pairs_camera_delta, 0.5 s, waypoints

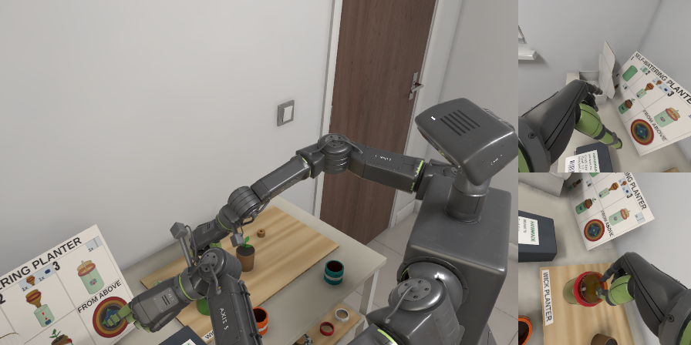R -139 242 1157, 0 80 60, -100 3 -4, 5, tips 15 32 125, 16 61 126, 6 43 72, -10 41 63, -22 40 57. L -255 276 898, -53 35 77, 67 -39 64, 72, tips 15 12 123, 15 -106 124, 6 -44 75, -10 -40 66, -21 -39 60. Base. Camera 982, 1 -85 -52

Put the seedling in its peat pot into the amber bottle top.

R: position x=+0 y=-24 z=-15 rotation rx=+0.0 ry=+0.1 rz=+0.0 grip=+1 thumb thumb_x=+0 thumb_y=+1 thumb_z=+0 index index_x=+1 index_y=+0 index_z=+0 middle middle_x=+0 middle_y=+0 middle_z=+2 ring ring_x=+0 ring_y=-1 ring_z=+2 little little_x=+0 little_y=-1 little_z=+2 | L: position x=+0 y=+0 z=+0 grip=-1 thumb thumb_x=+0 thumb_y=+0 thumb_z=+0 index index_x=+1 index_y=+0 index_z=+0 middle middle_x=+0 middle_y=+0 middle_z=+1 ring ring_x=+0 ring_y=+0 ring_z=-1 little little_x=+0 little_y=+0 little_z=+0 | base forward=+0 left=+0 turn_left=+0.0
